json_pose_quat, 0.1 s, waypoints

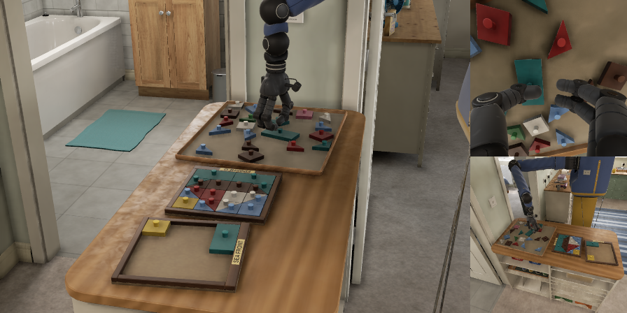R 611 -552 55, 0 1 -100, 50 86 1, 22, tips 0 -23 159, 15 22 160, -15 22 160. Base. Camera 439 1244 777, 15 -90 -42, -99 -16 -2
{"arm": {"position": [0.611, -0.552, 0.055], "rotation": [0.000, 0.260, 0.966, 0.005], "gripper": 0.022, "thumb": [0.000, -0.023, 0.159], "index": [0.015, 0.022, 0.160], "middle": [-0.015, 0.022, 0.160]}, "base": [0.000, 0.000, 0.000]}

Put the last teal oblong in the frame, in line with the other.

{"arm": {"position": [0.596, -0.593, 0.048], "rotation": [0.000, 0.260, 0.966, 0.001], "gripper": 0.023, "thumb": [0.000, -0.024, 0.159]}}
